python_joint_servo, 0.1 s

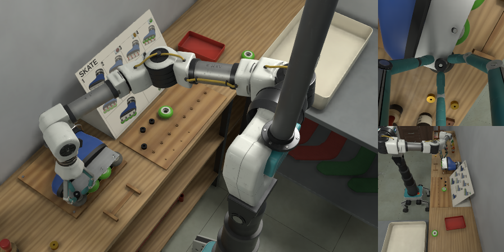R joints 79 -7 -96 59 -98 80 77, 499 212 95, 0 0 -100, -99 17 0, 27, tips 0 -20 200, 18 9 200, -17 9 199. Torso joints 444. Base. Camera -178 689 1487, 30 -52 -80, -84 -55 4
arm.servo_j([1.376, -0.119, -1.684, 1.035, -1.705, 1.390, 1.350])
arm.gripper.move(0.027)
arm.move_thumb(0.000, -0.020, 0.200)
arm.move_index(0.018, 0.009, 0.200)
arm.move_middle(-0.017, 0.009, 0.199)
torso.move(0.444)
base.move(0.000, 0.000, 0.000)

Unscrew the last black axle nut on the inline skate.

arm.servo_j([1.366, -0.122, -1.666, 1.029, -1.723, 1.403, 2.000])
arm.move_index(0.018, 0.010, 0.200)
arm.move_middle(-0.017, 0.010, 0.199)
